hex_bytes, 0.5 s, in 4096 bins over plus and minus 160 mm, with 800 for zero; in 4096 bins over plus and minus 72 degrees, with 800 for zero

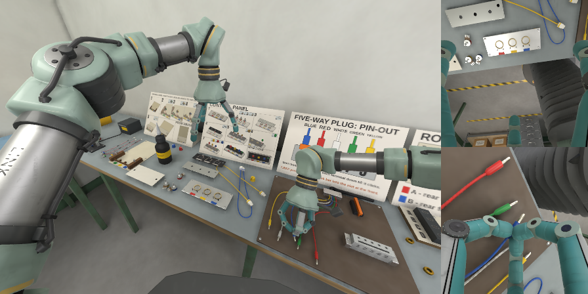R 230 490 262, -21 85 -48, -96 -27 -4, 2, tips 0 -11 133, 5 3 131, -8 7 133. L -32 222 466, 0 100 0, 100 0 -9, 142, tips 0 82 147, 71 -41 147, -71 -41 147. Base. Camera 517, 0 54 84, 100 0 0

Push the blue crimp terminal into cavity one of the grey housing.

800800800800800800FFF800800800800800800800800800800800800800800800000800800800800800800800800800800800800
